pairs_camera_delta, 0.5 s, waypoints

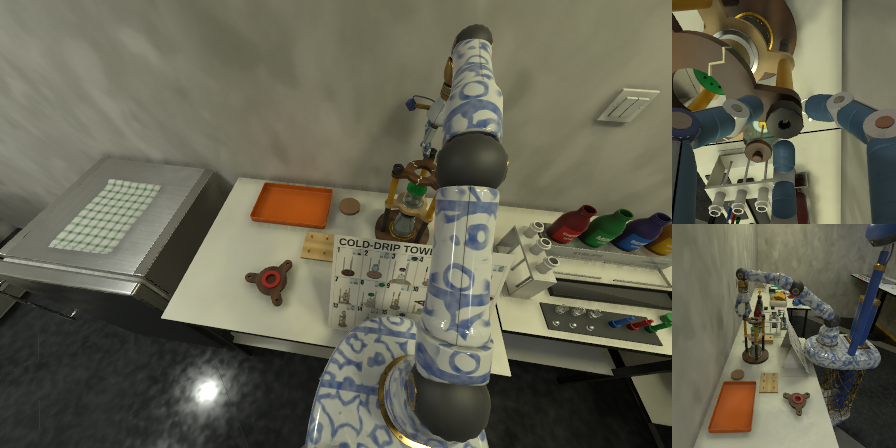R 275 -213 718, -1 60 80, 74 -53 41, 36, tips 0 -26 146, 22 13 147, -23 13 146. Base. Head 8 53. Camera 773, 0 -60 -80

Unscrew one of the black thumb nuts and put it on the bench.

position x=+1 y=+0 z=+0 rotation rx=-0.5 ry=+38.5 rz=+51.3 grip=-1 thumb thumb_x=+0 thumb_y=+0 thumb_z=+1 index index_x=+0 index_y=+0 index_z=+0 middle middle_x=+0 middle_y=+0 middle_z=+0 | base forward=+0 left=+0 turn_left=+0.0
